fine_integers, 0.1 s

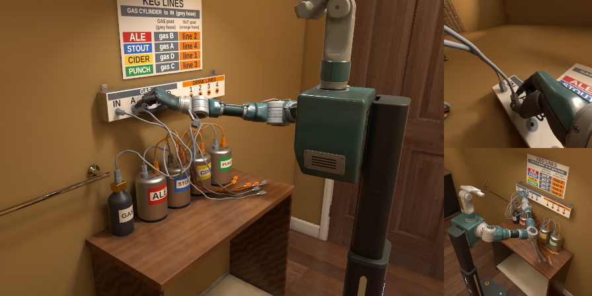R 715 16 454, 80 49 -35, 1 58 82, 5, tips 17 33 124, 16 61 125, 6 45 62, -10 43 56, -22 42 51. Base. Camera -151 961 727, 46 -83 -32, -87 -49 1
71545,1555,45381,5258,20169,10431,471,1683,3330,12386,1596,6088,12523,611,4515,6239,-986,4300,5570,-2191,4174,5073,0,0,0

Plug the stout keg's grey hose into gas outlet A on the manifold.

72084,1273,45249,5312,20170,10386,0,1883,6230,11086,2096,3388,11323,598,4526,6185,-997,4301,5565,-2221,4169,5083,7,-9,-4
